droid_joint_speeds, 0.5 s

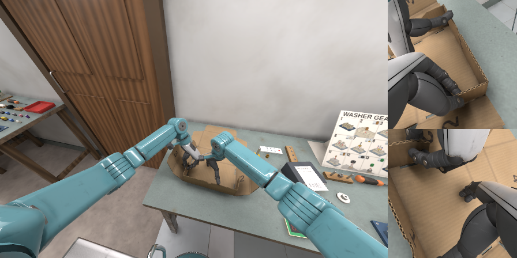R joints 55 0 -63 61 39 -83 29, 466 3 41, -45 -19 -87, 80 34 -49, 96, tips 15 -34 108, 20 124 111, 3 123 111. L joints 49 14 -41 62 61 -91 -52, 468 129 57, -27 24 -93, -7 96 27, 0, tips 15 -38 124, 20 -49 123, 1 -55 125. Torso joints 370. Base. Head 13 42. Camera 126 19 633, 72 17 -67, 23 -97 0

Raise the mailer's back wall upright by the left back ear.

[0.00, 0.00, 0.00, -0.01, 0.00, 0.00, 0.00, 0.00, 0.000, 0.000, 0.000, 0.001, 0.004, -0.003, 0.002, 0.010, -0.002, 0.07, -0.06, -0.01, -0.21, 0.01, 0.03, -0.16, 1.00, 0.000, 0.000, 0.000, 0.000, 0.000, 0.000, 0.000, 0.000, 0.000, 0.000, 0.000, 0.000, 0.000, 0.00, 0.00]
